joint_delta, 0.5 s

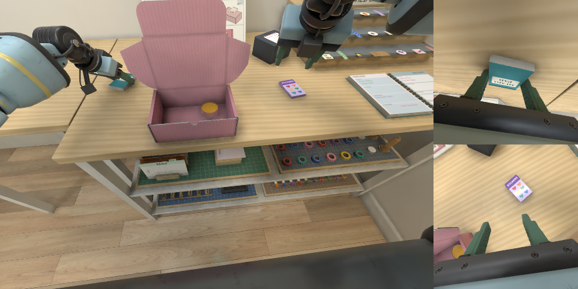R joints 152 42 -102 104 -100 86 -100, 607 -238 957, 48 -16 -86, -33 -94 -1, 60. L joints 118 26 -76 43 -97 57 -9, 814 267 816, 54 -23 -81, 39 92 0, 59. Torso joints 270. Base. Camera 228 -8 1161, 59 -7 -80, -11 -99 0

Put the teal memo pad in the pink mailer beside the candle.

R500499500499500500500500 L553491507482508555496498 B500500500
